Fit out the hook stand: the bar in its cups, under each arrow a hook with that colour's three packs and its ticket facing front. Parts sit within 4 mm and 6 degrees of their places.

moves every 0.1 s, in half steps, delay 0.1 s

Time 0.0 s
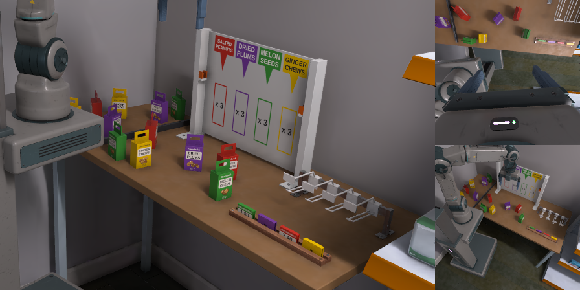C521 R482557612500600500581500442110e394495610

hold
B497500500
B489500500
B479500500
B468500500
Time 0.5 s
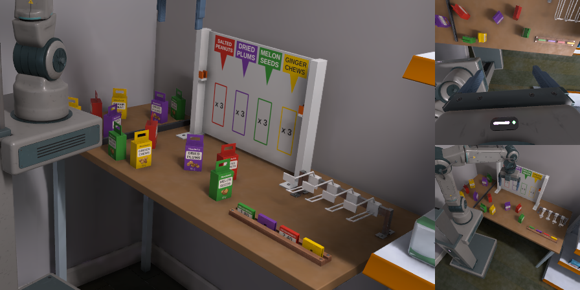C521 R479557608500600500581500442110e391495607

B458500500
B449500500
B443500500
B438500499
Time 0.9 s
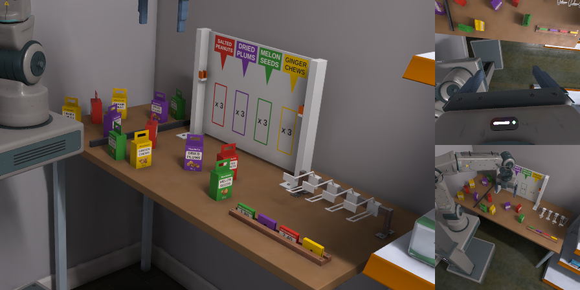C521 R469557594500600500581500442110e383495595

B434500499
B432500499
B432500500
B434500500
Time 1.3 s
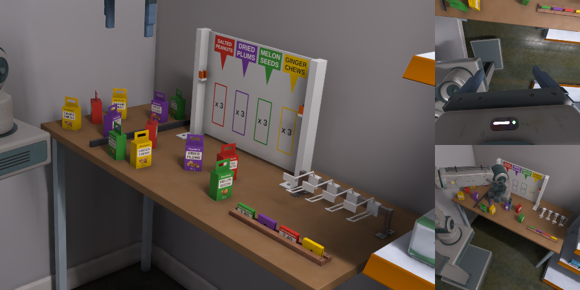C521 R452557571500600500581500442110e367495572

B438500500
B443500500
B449500500
B457500500
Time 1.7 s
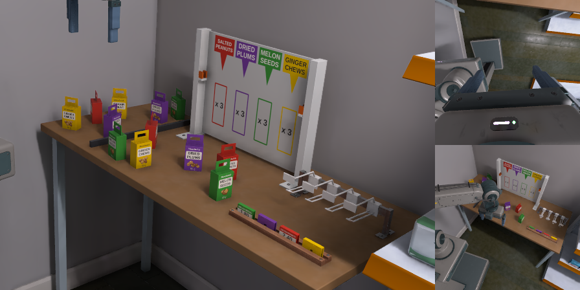C521 R437557549500600500581500442110e351495550

B467500500
B477500500
B488500500
B498500497
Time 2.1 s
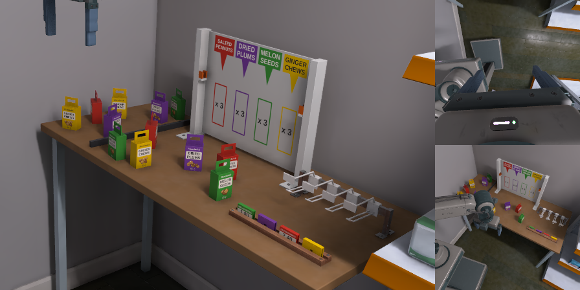C521 R429557538500600500581500442110e341495537

B506500491
B512500481
B517500470
B523499460
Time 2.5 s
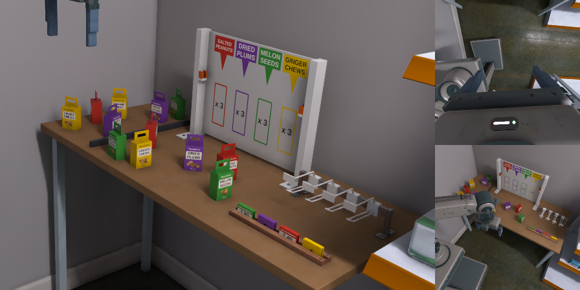C521 R431557537500600500578500438110e344495540

B528499451
R502500500 B533498444
B537498438
R500500498 B540497432
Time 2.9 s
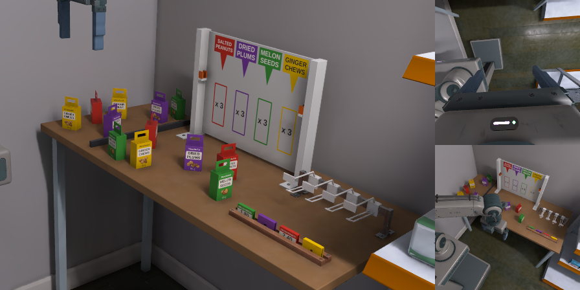C521 R437557532500600500569500428110e349495546

B543497428
B546497423
B548496421
B548496418
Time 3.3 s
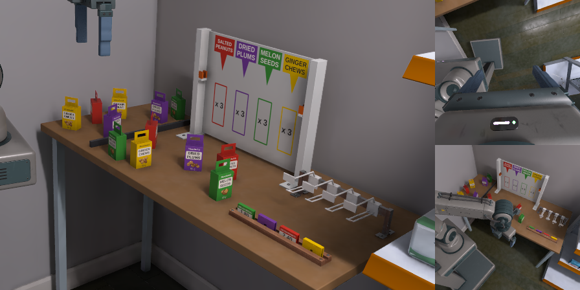C521 R445557522500600500552500414110e362495555

B548496418
B548496421
B547496422
B545496426
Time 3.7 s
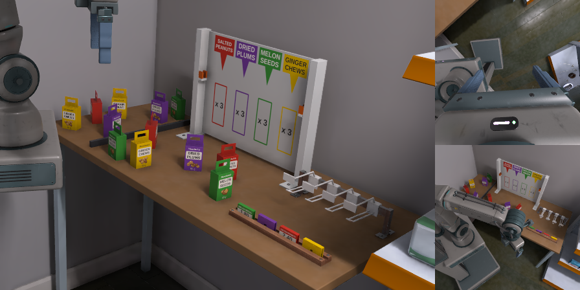C521 R450557510500600500529500404110e378495562

B542497431
B539497438
B535498444
B530498450
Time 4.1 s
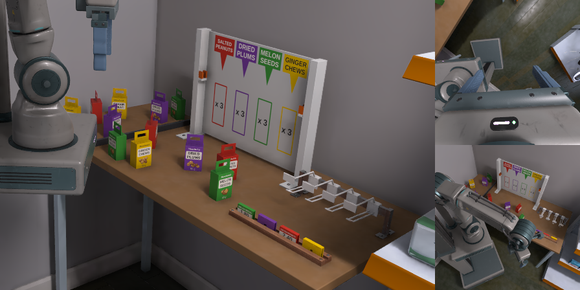C521 R453557497500600500507500400110e397495564

B525498458
B520499467
R500500500 B514499478
B508499487
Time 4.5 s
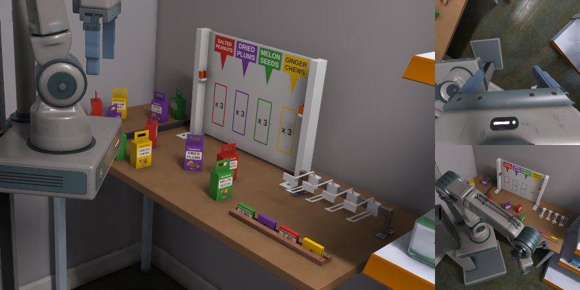C521 R454557492500600500497500400110e403495564

R500500502
hold
hold
hold
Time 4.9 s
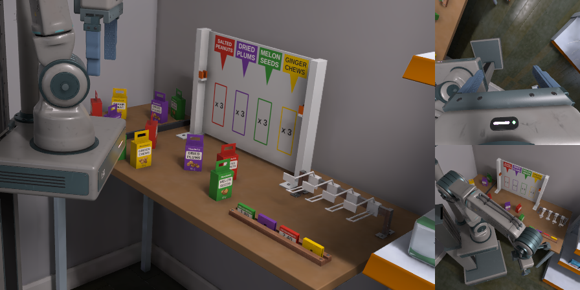C521 R454557491500600500496500400110e405495564

hold
B500500500
Re472506480
Re448514463
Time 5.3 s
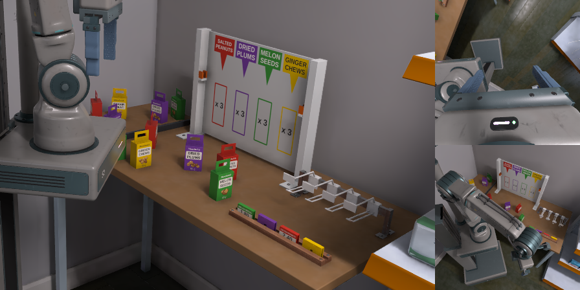C521 R454557491500600500495500400110e405495564

R498500500e441520453
Re443524449
R502500502e445528445
Re449532443
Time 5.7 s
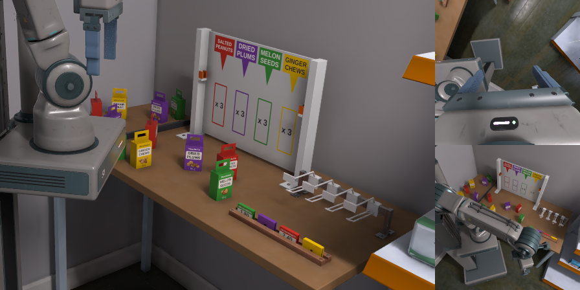C521 R454557491500600500495500400110e393499555

Re453536441
Re457540437
R502498502e461544434
Re467548434
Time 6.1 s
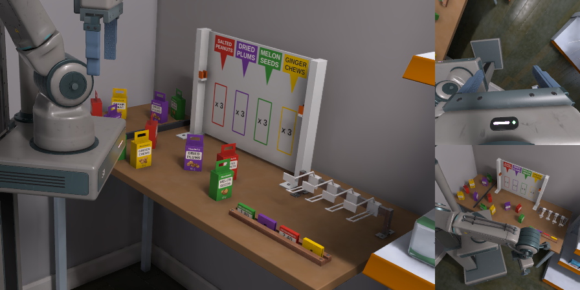C521 R454557491500600500495500400110e383506542

R502500502500498500460e473548438
R500504512500498500460e480532462
R500508530500496500460
R499516560500494500462
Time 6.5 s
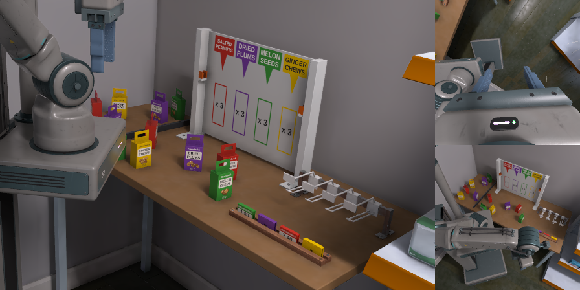C521 R454558494500600500497500400059e376516530

R499524584502492500500
R499528598502490500500e470506522
R499528604502488500500e472508516
R499530606500488500500e476506516
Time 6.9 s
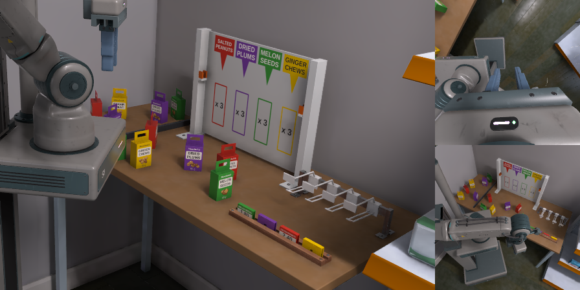C521 R454563511500600500503500400032e372516535

R499530608502488500500e480504514
R499530608502488500500e486506508
R499530606502488500500e492510494
R499530606502488500500e500506492
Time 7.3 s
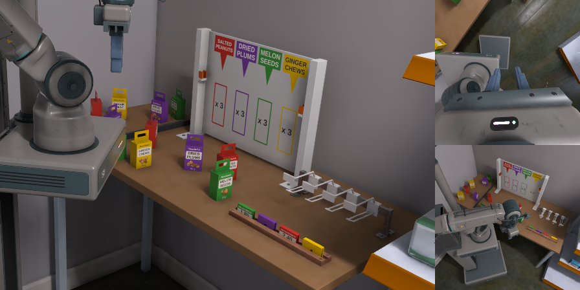C521 R454569533500600499512499401032e367517538

R499530608502488500500e508496498
R499530608502490500500e514490502
R499530608502490500500e522484504
R501530608502488500500e530478506
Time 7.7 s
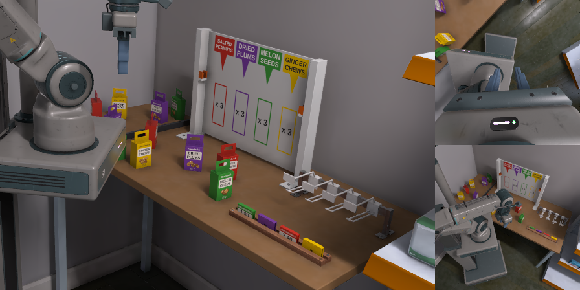C521 R454575556500600499520499402032e368517537

R501530608502488500500e536474510
R499530608502488500500e544470513
R499530606502488500500e552464519
R501530608504488500500e558462525
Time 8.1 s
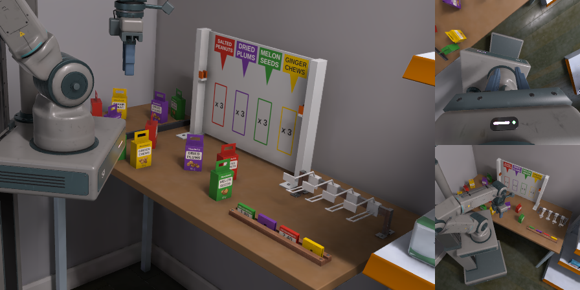C521 R454582579500600499528499404032e376511540

R501528608504488500500e564460535
R501528608502488500500e569460543
R501530608502488500500
R501530608502488500500
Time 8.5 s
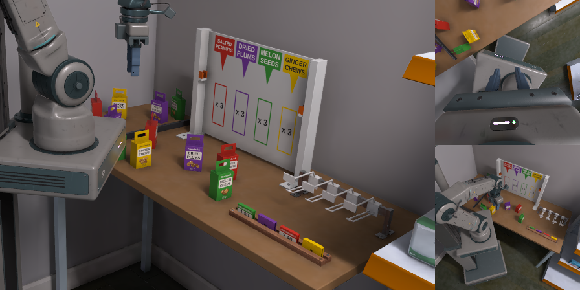C521 R455589604500600499538499407032e393500550

R501528610502488500500
R501528610502488500500
R501530610502488500500
R501530610502488500500
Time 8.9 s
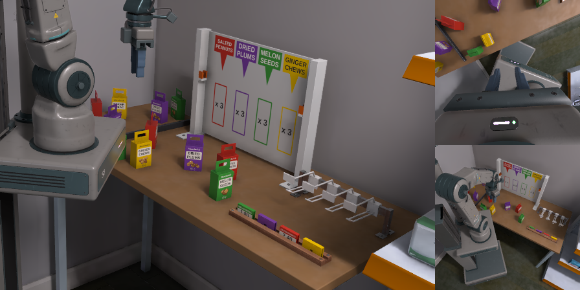C521 R455595624500600499544499410032e404495562

R501530610504488500500
R501530610504488500500
R501530608502488500500
R501530610502488500500
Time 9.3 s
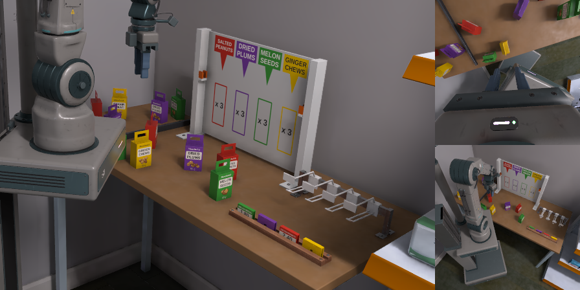C521 R455602650500600500553500415032e422494586

R501530610502488500500
R501530608502488500500
R501530608502488500500
R499534606502488500500e531536594
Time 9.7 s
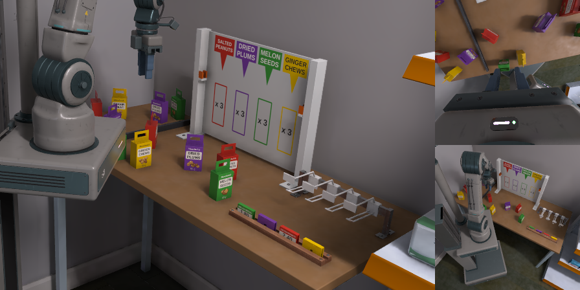C521 R455608670500600500559500419032e430498601

R499542604500490500500e527542594
R499550600500492498500
R503560594502492500500
R503568586502492500500
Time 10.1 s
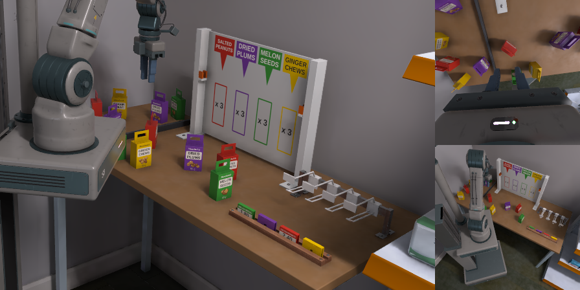C521 R455617692500600499565499424032e437507621

R501576578502494500500
R501582574502496498500
R501586568
R503592558502498500500
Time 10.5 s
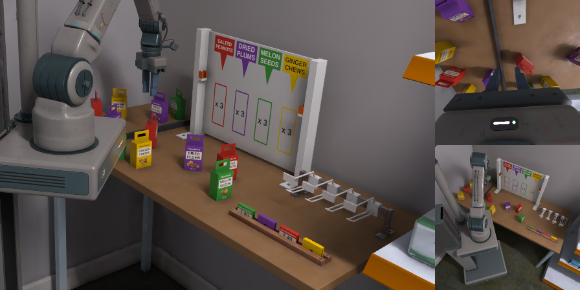C521 R455636710500600500568500426032e442524642

R503598546502496500500
R502600532
R500596520
R502574508
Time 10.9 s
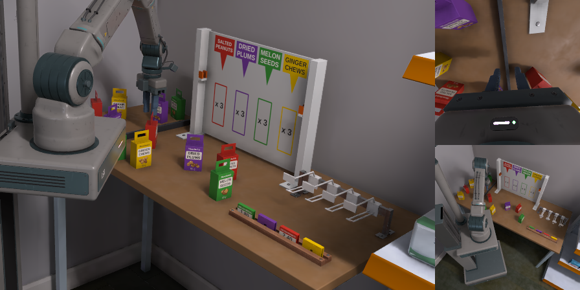C521 R456655718500600500569500428032e444537652

R502546502
R500520500
hold
hold
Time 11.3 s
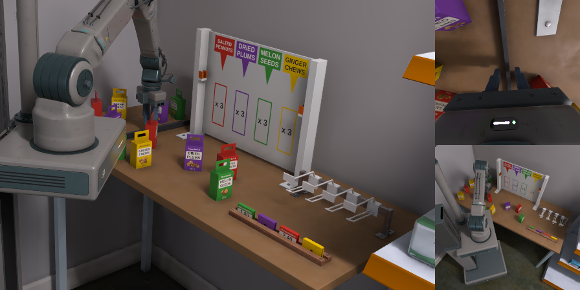C521 R456664719500600501569500428032e445544656

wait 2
R506508500
R510518498
R514524498
R514522498
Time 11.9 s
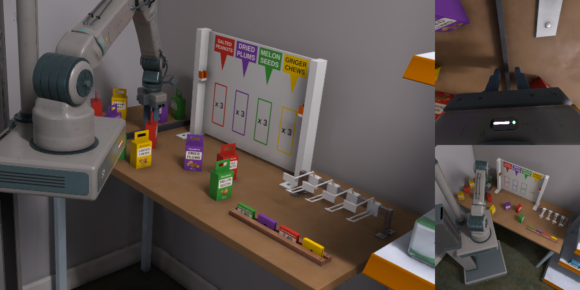C521 R457666718500600501569500428032e445545657

R514512492500498498500
R512502488
R510492488500500500500
R508488490500500500512
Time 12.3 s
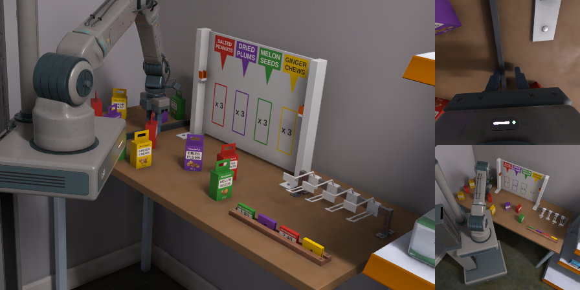C521 R460668717501600501570500428032e447546656

R502486498500500500500
R496486506
R494492506
hold
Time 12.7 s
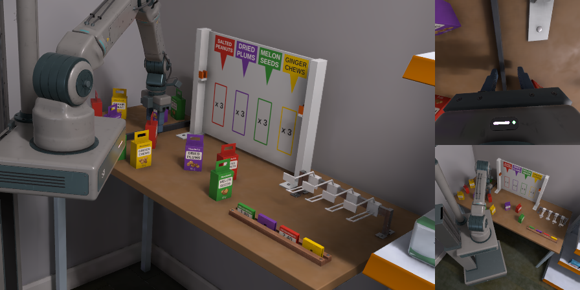C521 R460666717501600501570500428044e447545656

hold
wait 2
R494502506500502500500
R490506510
R492514508
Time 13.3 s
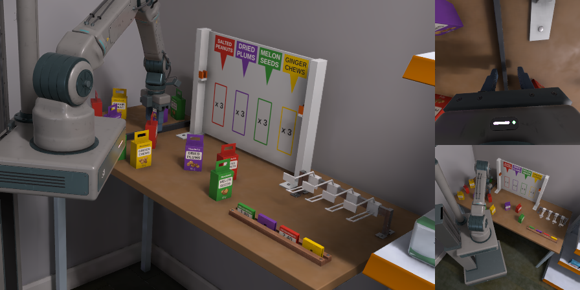C521 R459666717501600501569500428044e446545656

R498522502
R500516500
hold
R500500500
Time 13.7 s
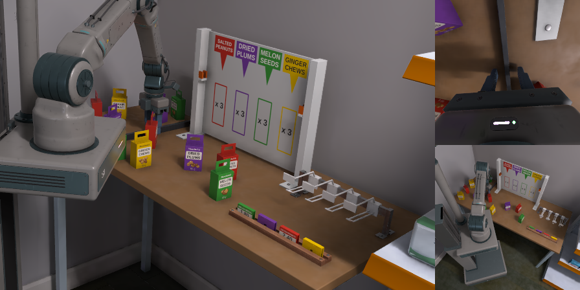C521 R458670718501600500569500427044e446548658

R500500498500500500460
R500500500500500500460
R500498500500500500474
hold
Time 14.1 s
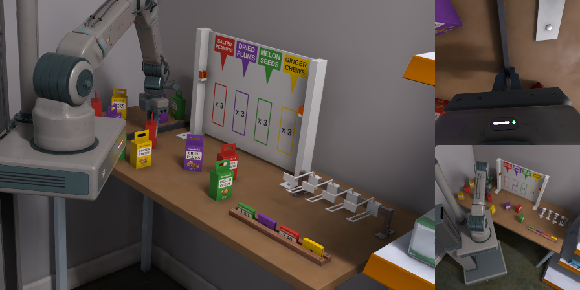C521 R458670718501600500569500427009e446548658

hold
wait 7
R500490500498500500500
R502484500496500496500
R506488500490500490500
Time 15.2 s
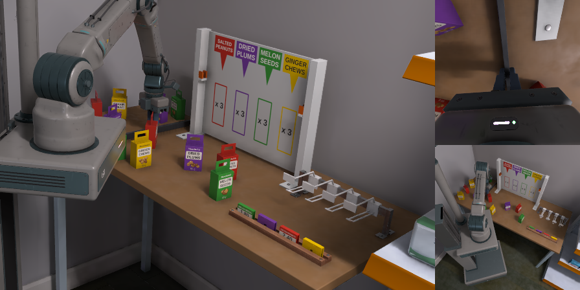C521 R459668718501600499569499427010e446548658

R508496500482500484500
R508500504476500478500
R510500504474500474500
R510500504472500472500
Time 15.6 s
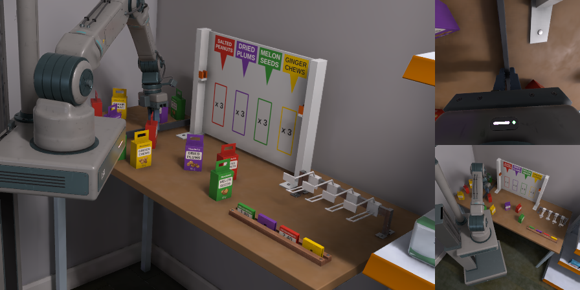C521 R460668719514598485567480429010e439552662

R510500504472500472500
R510500504474500474500
R510500502478500478500
R508502502486500486500
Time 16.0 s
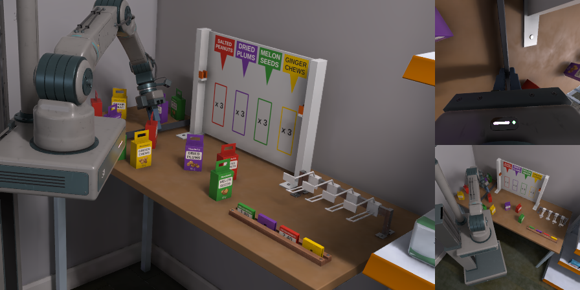C521 R463668720533587465560451436010e428567669

R502506500492498492500
R502504500
R500502500
hold
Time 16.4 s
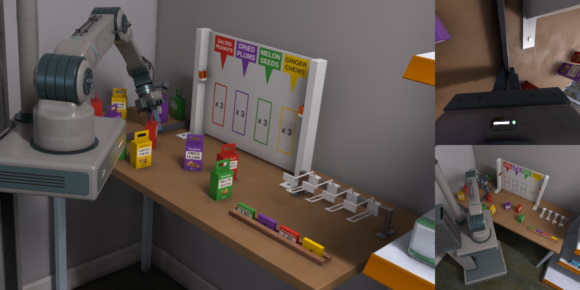C521 R463669720537585462558447439010e426571670

hold
R496492502500502500511
R492484506500502500535
R492482506504500504500
R490490506508498508500
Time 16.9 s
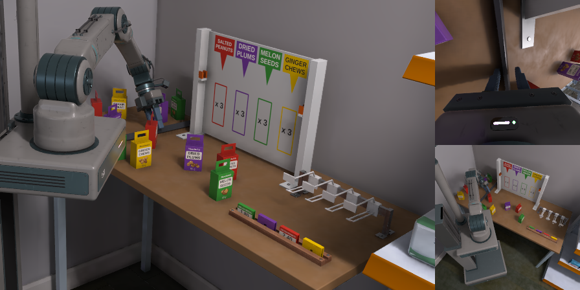C521 R463667720536585461558447438044e426571670

R496494500514500514500
R496498496518500518500
R496500494522500522500
R494500496524500524500
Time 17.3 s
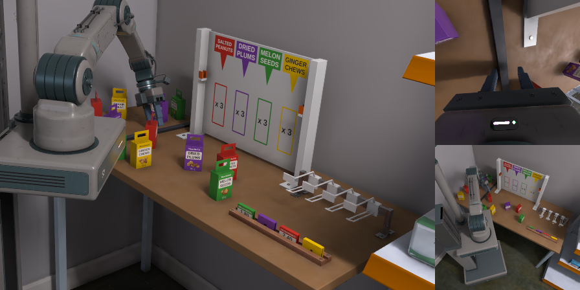C521 R461666721529591470562459434045e429563668

R496498496526500524500
R496498494524500524500
R494498494522500524500
R496498496522500520500
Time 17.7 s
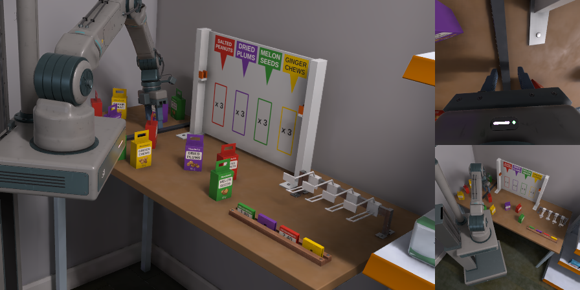C521 R460666720510599490568486428045e441550660

R496498498516502514500
R498498498510500510500
R498500500
hold
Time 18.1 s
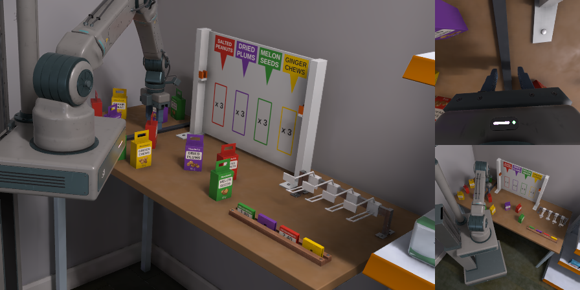C521 R459666719501600500569499427045e446547657

hold
hold
hold
hold
hold
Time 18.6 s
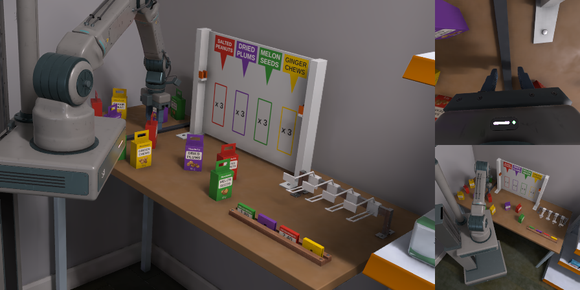C521 R459666719501600500569500428045e446547657

R500500498
hold
hold
R500500500
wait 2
R498512500
R498522502500502500500
R498524502
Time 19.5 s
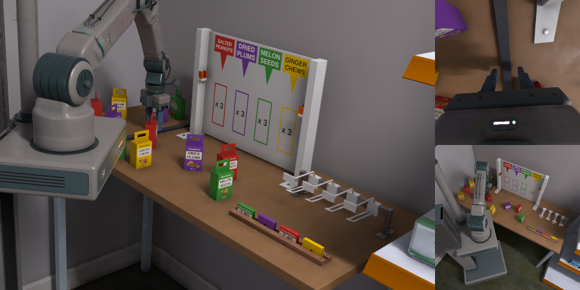C521 R459668720500600500569500427045e446548658

R500520502
R500516500
R500514500
R500508500
